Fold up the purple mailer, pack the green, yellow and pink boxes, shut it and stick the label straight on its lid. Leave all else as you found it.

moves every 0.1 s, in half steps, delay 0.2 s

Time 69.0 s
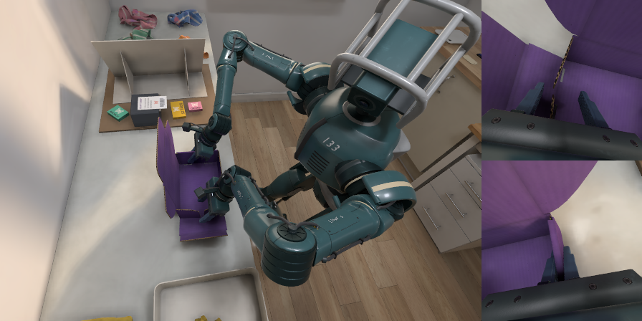C554 R472698385451587492483500599008e507622459 L485696333451587491483500598066e532608278

L525432501
L526398494
L515388481
R498500505 L500406453e562452454
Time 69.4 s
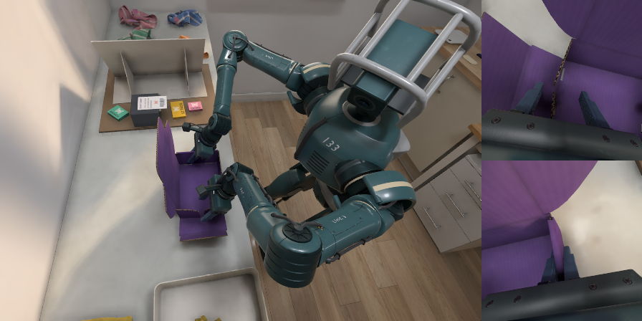C554 R472698385451587492483500599008e507622459 L488690333451587491483500598066e534604276

R498500514 L486434420
R495500527 L480466399
R493500541 L477486389500502500500
R490500549 L482516395
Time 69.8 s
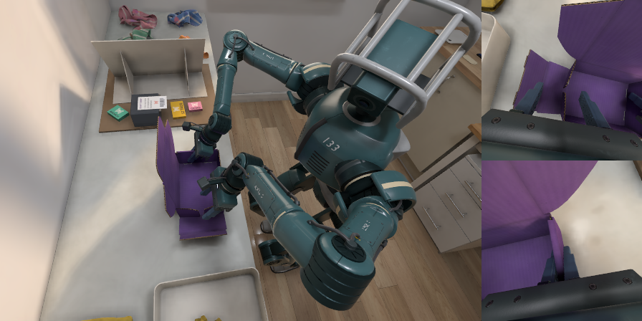C554 R472698386451587492483500599008e508622460 L489670324451587492483500598066e547594266

R491500546e525496539 L491556413e535560443
R493500532 L497578444e511560463
R496500515 L499574480
L497552517
